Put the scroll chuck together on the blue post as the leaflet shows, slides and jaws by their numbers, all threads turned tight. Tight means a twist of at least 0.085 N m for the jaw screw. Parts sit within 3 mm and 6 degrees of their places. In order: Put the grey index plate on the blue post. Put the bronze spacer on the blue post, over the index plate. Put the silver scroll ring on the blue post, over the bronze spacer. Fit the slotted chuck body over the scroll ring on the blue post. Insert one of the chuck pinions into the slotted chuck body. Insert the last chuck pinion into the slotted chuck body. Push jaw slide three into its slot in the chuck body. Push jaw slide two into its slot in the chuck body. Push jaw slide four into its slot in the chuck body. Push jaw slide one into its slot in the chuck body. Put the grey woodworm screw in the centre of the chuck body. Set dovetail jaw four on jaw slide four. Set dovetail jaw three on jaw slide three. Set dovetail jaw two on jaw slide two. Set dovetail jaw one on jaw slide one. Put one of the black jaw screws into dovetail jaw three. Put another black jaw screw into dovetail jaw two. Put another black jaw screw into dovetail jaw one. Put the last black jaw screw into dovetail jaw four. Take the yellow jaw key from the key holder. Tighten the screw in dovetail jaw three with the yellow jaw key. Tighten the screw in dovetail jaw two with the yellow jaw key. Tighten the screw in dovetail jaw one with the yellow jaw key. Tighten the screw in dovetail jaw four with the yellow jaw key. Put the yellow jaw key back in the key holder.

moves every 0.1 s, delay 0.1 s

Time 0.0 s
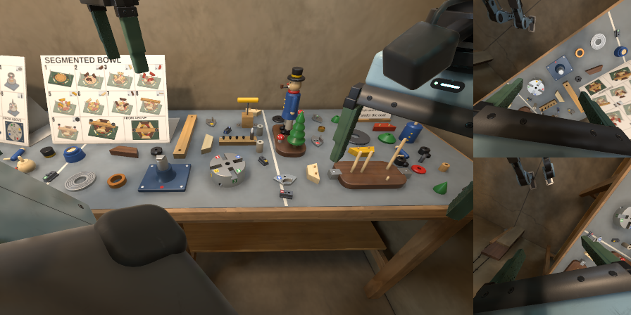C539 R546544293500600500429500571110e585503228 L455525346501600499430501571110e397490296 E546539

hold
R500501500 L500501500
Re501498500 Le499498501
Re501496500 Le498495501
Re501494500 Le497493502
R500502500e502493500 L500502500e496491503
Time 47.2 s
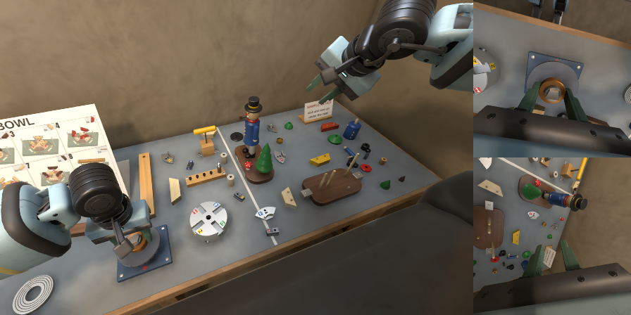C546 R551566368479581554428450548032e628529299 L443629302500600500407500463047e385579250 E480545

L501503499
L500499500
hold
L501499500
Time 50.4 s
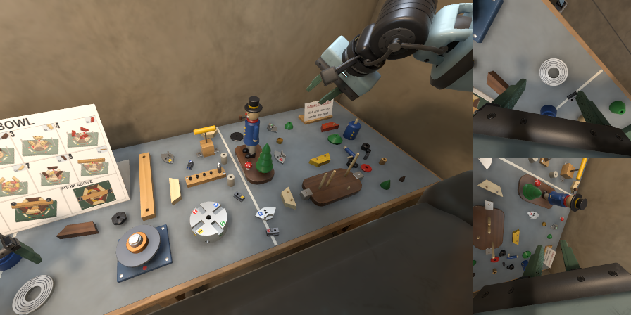C546 R551566368479581554428449548032e628529299 L384625279501600500437501422098e364564203 E480545

hold
hold
hold
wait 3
L503513498
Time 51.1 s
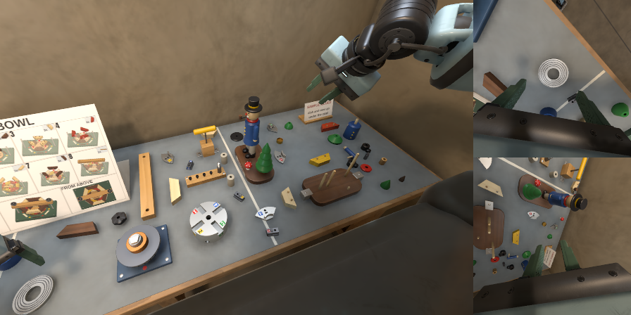C546 R551566368479581554428449548032e628529299 L384627279501600500437501422098e364564203 E480545

L506527496500500501500
L505533495
L503531497
L501524498
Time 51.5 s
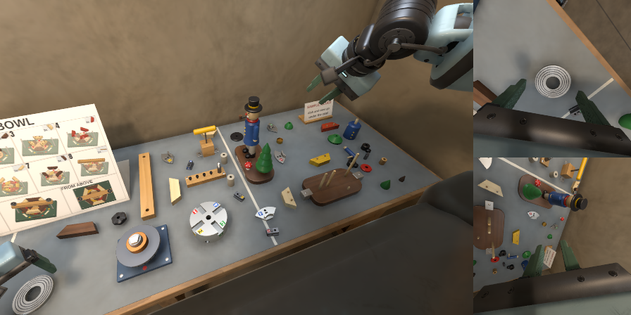C546 R551566368479581554428450548032e628529299 L386639278500600500437500422098e365568204 E480545

L501515500
L500507500
hold
hold
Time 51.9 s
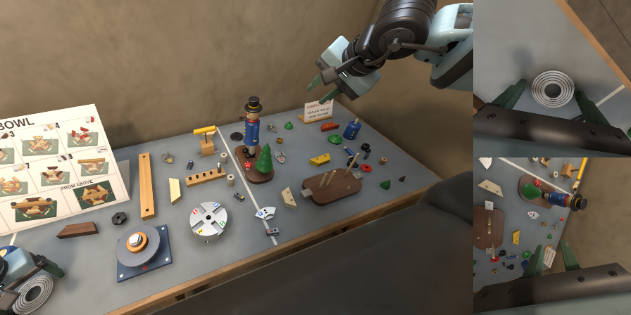C546 R551566368479581554428449548032e628529299 L386643277500600500437500422098e366570204 E480545

L500500500500500500460
L500500500500500500460
L500500500500500500460
L500500500500500500460
L500500500500500500490
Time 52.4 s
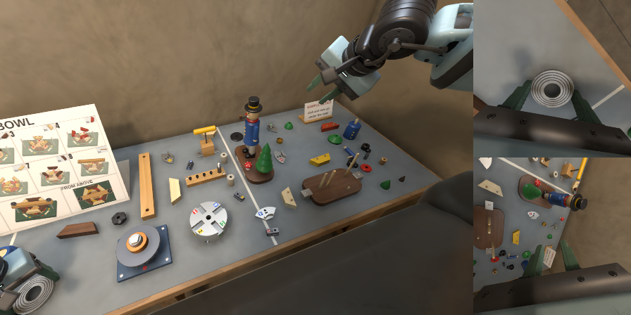C546 R551566368479581554428449548032e628529299 L386643277500600500437500422077e366570204 E480545

L500500500500500500490
L500500500500500500490
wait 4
L500487500
L501473501
L507463506
L516462512
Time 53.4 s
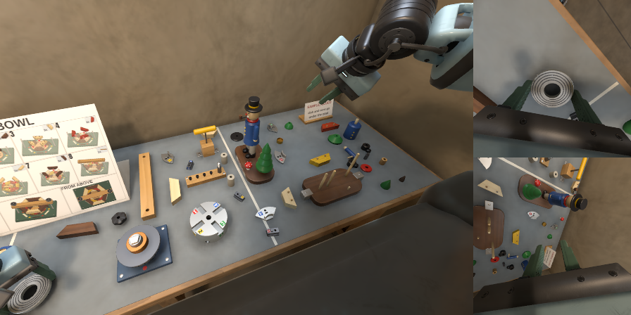C546 R551566368479581554428449548032e628529299 L387636278500600500437500422077e365567204 E480545

L527470521e502500527
L535480528
L538486531
L539487531
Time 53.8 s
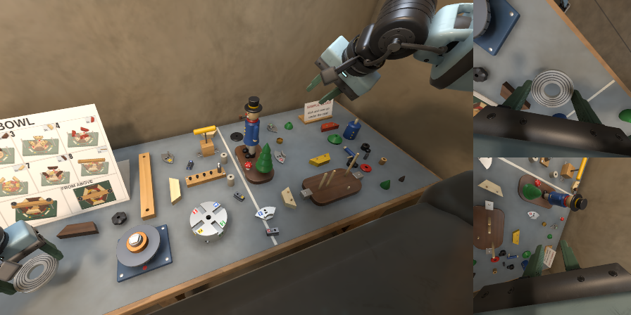C546 R551566368479581554428450548032e628529299 L399625288500600500437500422077e367569218 E480545

L539486531
L538486531
L538486531500499500500e520502544
L537487530e522499542
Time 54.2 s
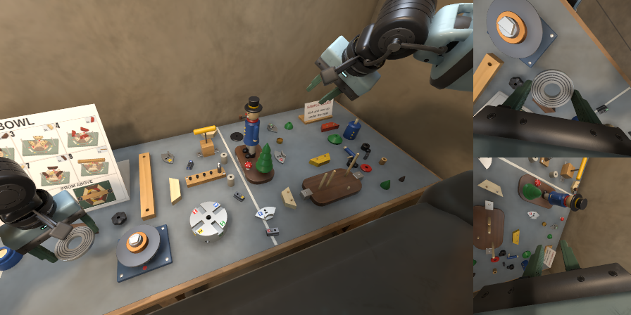C546 R551566368479581554428450548032e628529299 L418618303500600500438500422077e375572238 E480545

L533490526e521499535
L526494521
L516502513
L507507506501500500500
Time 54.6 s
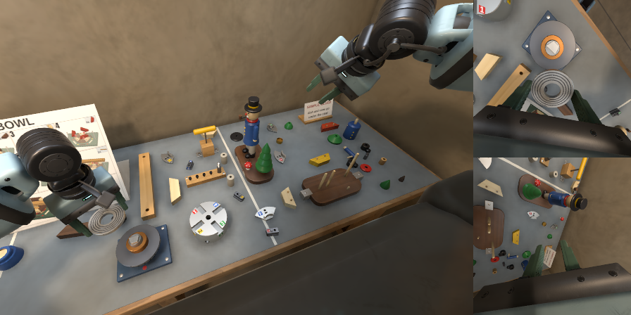C546 R551566368479582554428450548032e628529299 L429616312500600500438500422077e383573250 E480545

L502506501
hold
hold
hold
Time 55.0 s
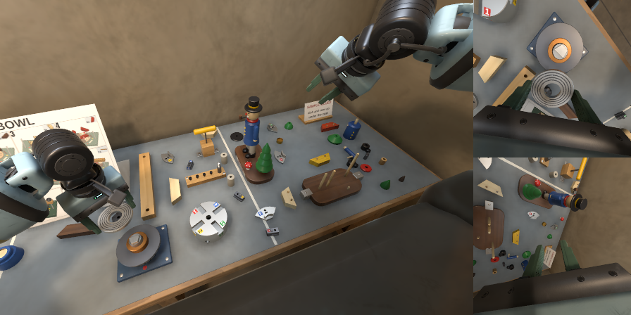C546 R551566368479581554428449548032e628529299 L430618312500600500438501422077e383574250 E480545

hold
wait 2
L512500491
L524501481
L529502477
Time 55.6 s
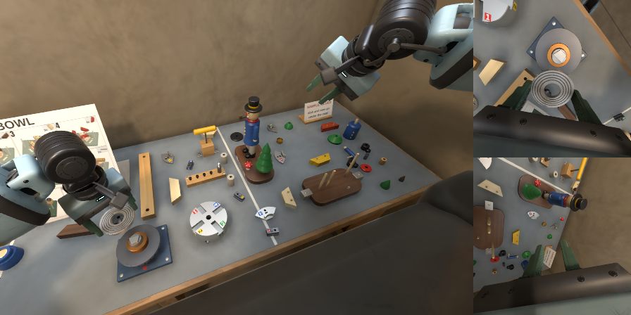C546 R551566368479581554428450548032e628529299 L435618309500600501438501421077e384575250 E480545

L526502479
L518505485499500500500
L509508492
L503506497
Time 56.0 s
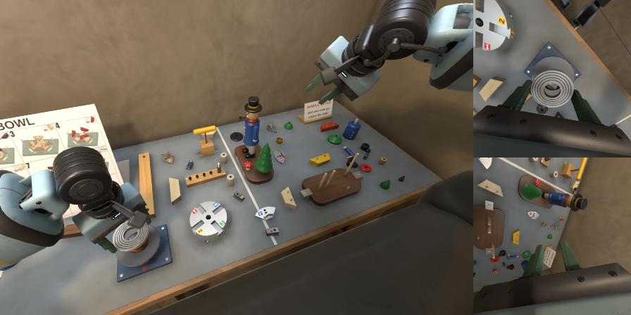C546 R551566368479581554428449548032e628529299 L443620302500600500438500421077e385578250 E480545

hold
hold
hold
L500501501
L501504501500501500500
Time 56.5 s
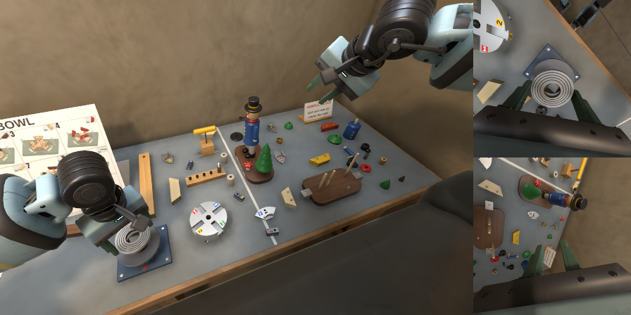C546 R551566368479581554428449548032e628529299 L443621302500600500438500421077e386579250 E480545

L501505500
L500505500
L500504500
L500504500
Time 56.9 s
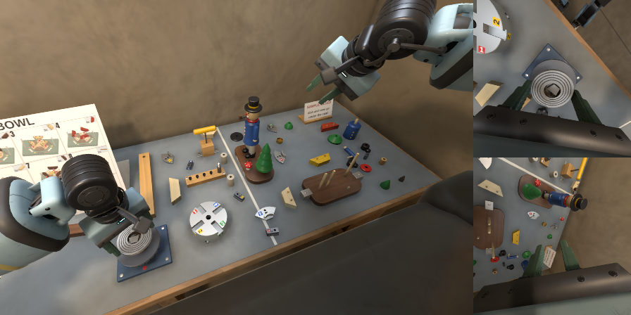C546 R551566368479581554428450548032e628529299 L443624302500600500438500422077e386580250 E480545

L500505500
L500506500
L500504500
L501503500
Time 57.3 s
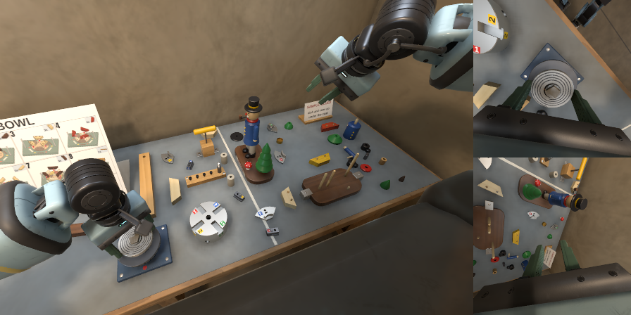C546 R551566368479581554428450548032e628529299 L443626302500600500438500422077e386581249 E480545

L501503500
L500499500
hold
hold
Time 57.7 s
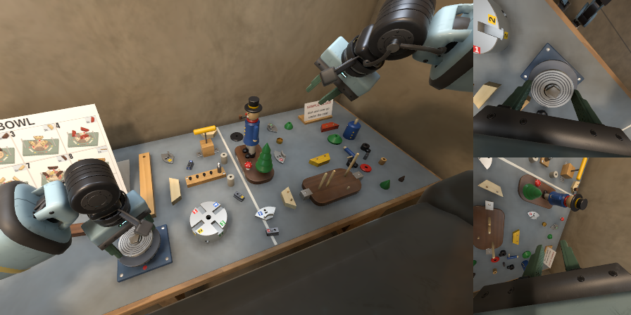C546 R551566368479582554428450548032e628529299 L443626302500600500437500422077e386581249 E480545

hold
hold
hold
L501500500500500500513
hold
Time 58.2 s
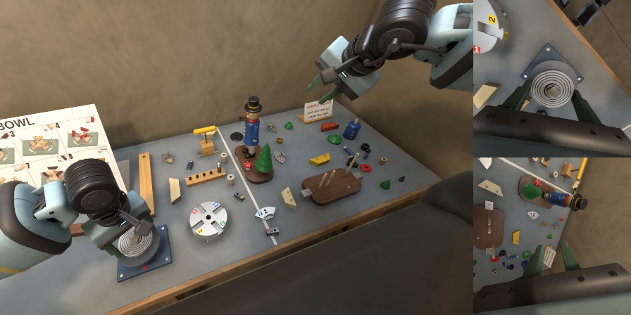C546 R551566368479581554428449548032e628529299 L443626302500600500438500422078e386581249 E480545

hold
hold
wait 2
L500488500
L503476501500499500500e498484508
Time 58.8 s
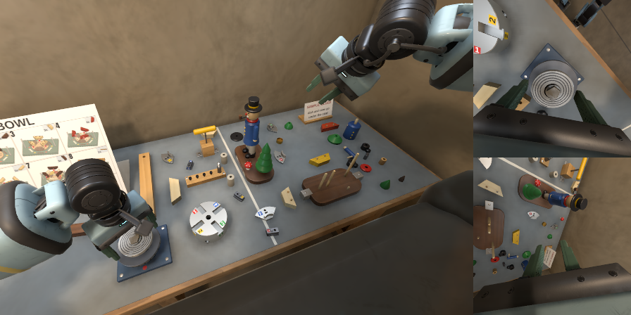C546 R551566368479581554428450548032e628529299 L443625302500600500438500422090e386580250 E480545

L515474509500495500500e505479519
L528480515500491500500e516479529
L538488520500489500500e525484533
L542494523500488500520e532492533
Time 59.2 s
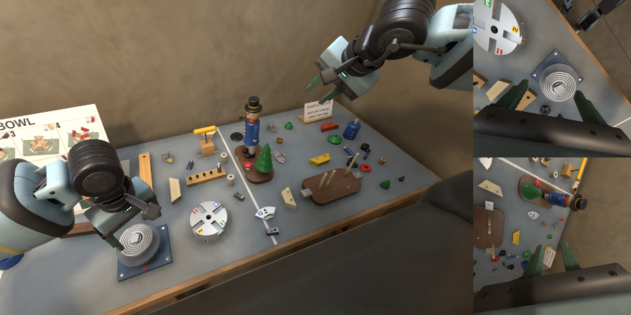C546 R551566368479581554428450548032e628529299 L454615308500600500447500415090e392572261 E480545

L543498523500487499500e537498530
L543499523501487499500
L542501523501488500500
L539508521501489500500
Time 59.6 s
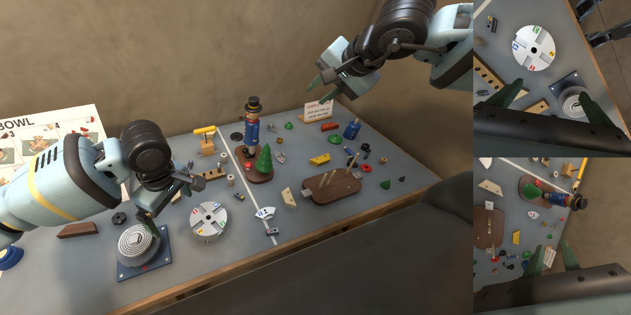C546 R551566368479581554428450548032e628529299 L473615318501600499464500407110e409571273 E480545

L528517515501492500500
L516523509501495500500
L506521504
L502515501
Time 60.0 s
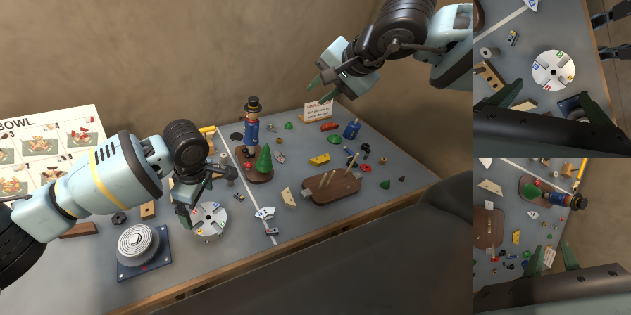C546 R551566368479582554428450548032e628529299 L481622322501600500472500404110e418575276 E480545

L500508500
L499503500
hold
hold
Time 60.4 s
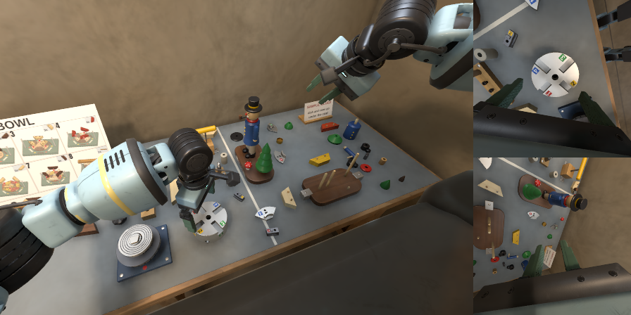C546 R551566368479581554428449548032e628529299 L481625322501600500472500404110e418576276 E480545

hold
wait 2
L507506497499499499500
L512511495
L511513495500499500500
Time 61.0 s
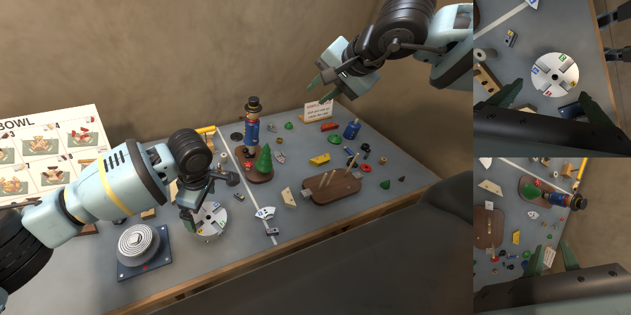C546 R551566368479581554428449548032e628529299 L483626321502600499473500404110e420578275 E480545

L506510497500499500500
L502506499
hold
hold
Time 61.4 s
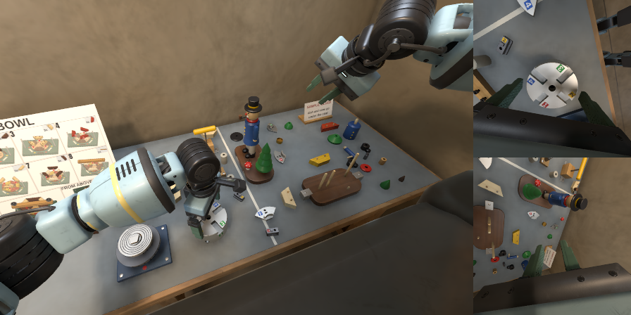C546 R551566368479581554428449548032e628529299 L485630320502600499474500404110e421579275 E480545

hold
L500512500e500502499
L500523500e501506497
L499523500
L500516500
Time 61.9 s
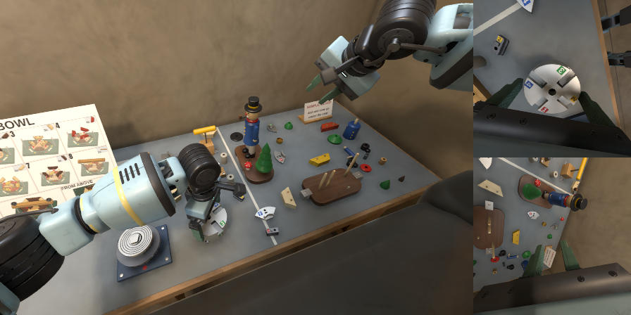C546 R551566368479581554428449548032e628529299 L485636320502600499474500404110e421582274 E480545

L500508500
hold
hold
L500500500500500500460
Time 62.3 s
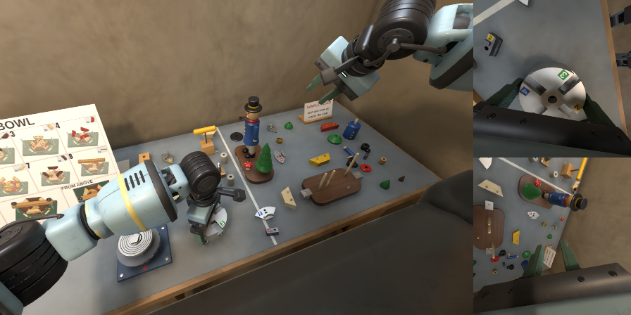C546 R551566368479581554428449548032e628529299 L485639320502600499474500404110e421583274 E480545

L500500500500500500460
L500500500500500500460
L500500500500500500490
L500500500500500500490
L500500500500500500490
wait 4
L500485500
L500468500500501500500
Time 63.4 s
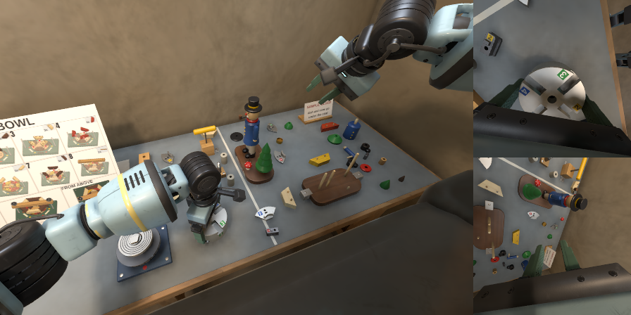C546 R551566368479581554428450548032e628529299 L485639320501600499474499404104e421582274 E480545

L501450501501504500500
L500442498501507500500
L498457496500512500500e493478506
L496478495500517500500e493486503
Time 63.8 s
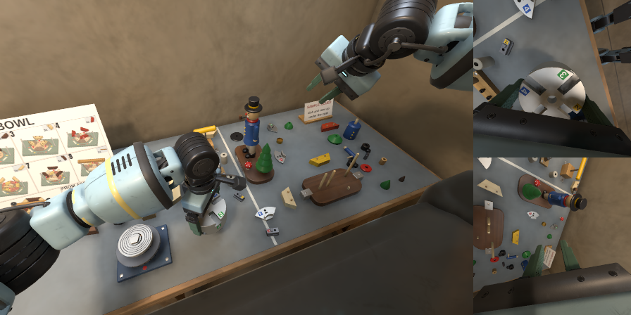C546 R551566368479581554428449548032e628529299 L485620319501600500466500406104e419574277 E480545

L495492494499519500500e492493500
L495493494500519500500e493494499
L495494494500519500500e493494499
L496494494500519500500e493495499
